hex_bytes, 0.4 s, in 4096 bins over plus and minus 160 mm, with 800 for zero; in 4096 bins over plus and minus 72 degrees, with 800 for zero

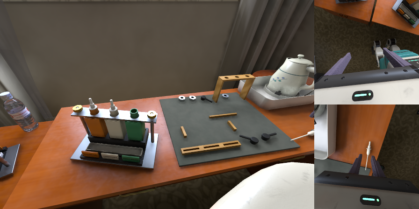R 605 343 366, 1 100 0, 28 0 -96, 36. L -367 66 -81, 0 100 0, 83 0 56, 128. Base. Head -34 37. Camera 432, 0 61 79, 100 0 0

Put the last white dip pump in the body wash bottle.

99E876909800800800B8E800800800800800800000800800800800800
